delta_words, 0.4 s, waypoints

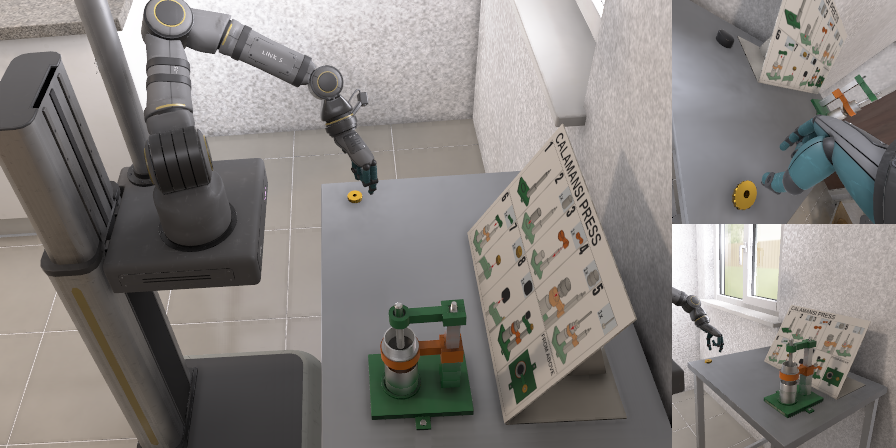R -18 1006 1104, 0 100 -1, 50 -1 -87, 24, tips 13 14 104, 13 65 106, 5 36 62. Base. Camera 1896, -5 71 70, 100 8 0

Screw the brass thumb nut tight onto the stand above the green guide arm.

R left 23 down 19 away 23 ccw 1 open 1t500500500i500500500m500499500 B500500500
